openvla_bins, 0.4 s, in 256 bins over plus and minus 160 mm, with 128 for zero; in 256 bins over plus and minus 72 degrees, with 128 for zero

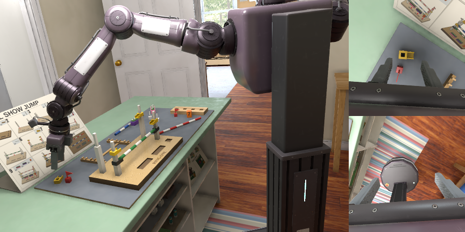R 430 -268 1400, 11 93 34, 98 -16 10, 110. L -427 167 1059, -18 92 34, -3 -35 94, 57. Base. Camera 1379, -11 -93 -34

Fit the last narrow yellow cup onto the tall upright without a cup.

128 128 128 128 128 128 255 130 142 133 128 128 128 131 128 128 128
